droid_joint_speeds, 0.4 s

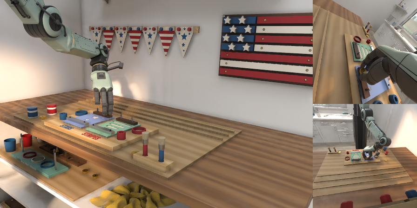R joints -42 40 36 -22 -108 145, 529 276 65, 1 -3 -100, -23 -97 3, 18, tips 19 37 149, 31 74 150, 8 75 150, -14 52 68. Torso joints 780. Base. Camera 192 -825 380, 45 86 -24, 89 -45 2

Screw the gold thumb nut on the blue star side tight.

[0.00, 0.03, -0.06, 0.02, 0.01, 0.04, 0.79, 0.002, -0.012, 0.001, 0.001, 0.014, 0.001, 0.000, 0.015, 0.001, 0.000, 0.000, 0.000, 0.000, 0.000, 0.000, 0.000]
